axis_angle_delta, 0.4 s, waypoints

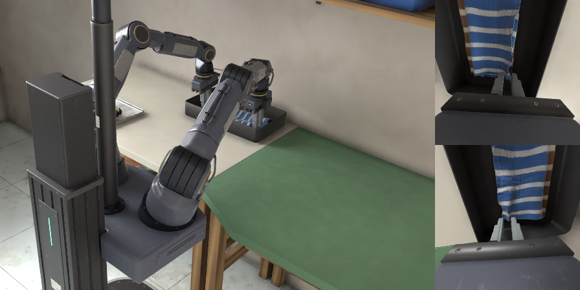R 672 -9 48, 13 1 -99, 99 4 13, 16. L 657 233 49, 14 0 -99, -99 -4 -14, 16. Base. Camera -805 -975 919, 69 54 -49, 64 -77 7

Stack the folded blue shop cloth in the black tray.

right position: -1.7 0.0 0.9; rotation: -0.12 0.99 0.00 1.8
left position: -1.4 0.0 1.0; rotation: 0.02 1.00 0.00 2.1
base: 0.0 0.0 0.0
